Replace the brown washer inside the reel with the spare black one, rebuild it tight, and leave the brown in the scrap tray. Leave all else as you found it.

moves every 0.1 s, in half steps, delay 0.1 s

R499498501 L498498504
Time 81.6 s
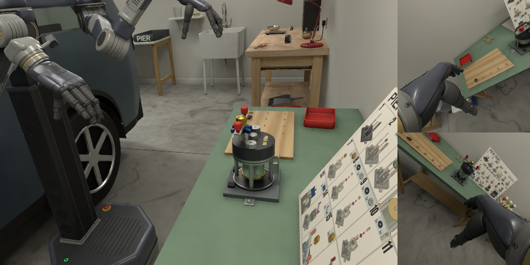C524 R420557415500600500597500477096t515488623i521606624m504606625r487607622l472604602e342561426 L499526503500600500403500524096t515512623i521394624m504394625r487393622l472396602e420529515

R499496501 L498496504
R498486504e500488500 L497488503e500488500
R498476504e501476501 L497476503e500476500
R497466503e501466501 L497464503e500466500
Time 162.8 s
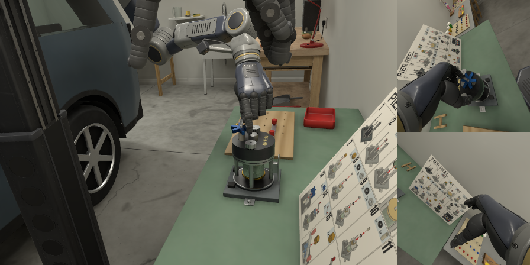C524 R500509314500600500600500492096t515488623i521606624m504606625r487607622l472604602e421513311 L523568410500600500495500600031t515484624i515419625m506456574r490459566l478461559e467529486

L488498538i499504500
L476498533i500505500
L466500522i500506500
L460500512i501506500
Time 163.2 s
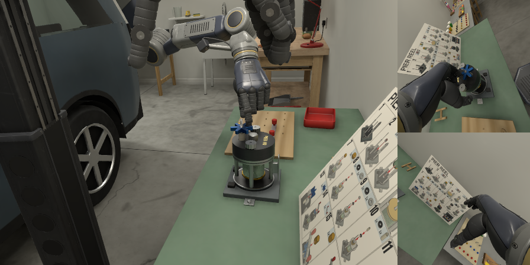C524 R500509314500600500600500492096t515488623i521606624m504606625r487607622l472604602e421513311 L522567418500600500495500600032t515484624i513419625m506456574r490459566l478461559e462531487

L459500497i501506500
L463500483i502504500
L473500470
L486498464
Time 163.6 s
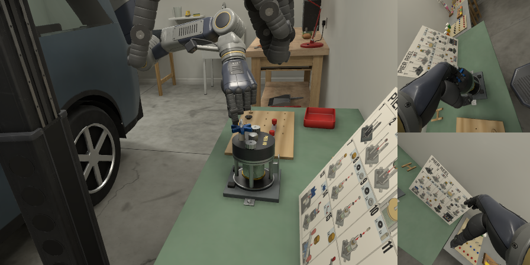C524 R500509314500600500600500492096t515488623i521606624m504606625r487607622l472604602e421513311 L514568418500600500495500600028t515484624i515426625m506456574r490459566l478461559e454534484

L502498463i500498500
L516500467i500496500
L525500477i499495500
L535498488i499494500
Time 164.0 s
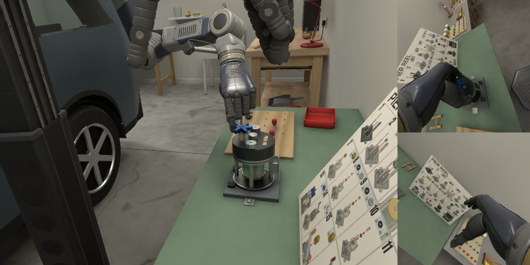C524 R500509314500600500600500492096t515488623i521606624m504606625r487607622l472604602e421513311 L514567410500600500495500600027t515484624i516428625m506456574r490459566l478461559e459532484

L537498502i499495500
L536498516
L527498527
L517498536i498500500
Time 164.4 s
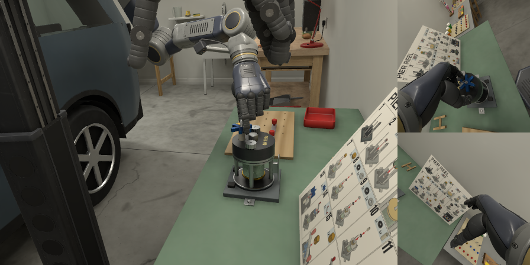C524 R500509314500600500600500492096t515488623i521606624m504606625r487607622l472604602e421513311 L522567409500600500495500600030t515484624i516420625m506456574r490459566l478461559e467530485

L502498541i498502500
L488498538i499504500
L476500533
L466500522i501506500e464510502
